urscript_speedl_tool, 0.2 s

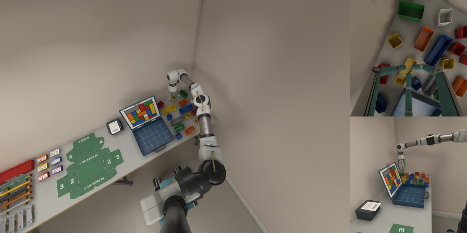R -22 980 745, 0 100 0, 46 0 -89, 17, tips 0 -15 200, 13 8 200, -13 7 200. Base. Head -25 60. Camera 1978, 0 87 49, 100 0 0

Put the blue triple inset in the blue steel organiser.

speedl(in_tool([0.000, 0.000, 0.000, 0.00, 0.00, 0.00]), a=5)
rq_move(230)
set_thumb([0.000, 0.000, 0.000])
set_index([0.000, 0.000, 0.000])
set_middle([0.000, 0.000, 0.000])
set_base([0.000, 0.000, 0.00])
set_head([0.00, 0.00])
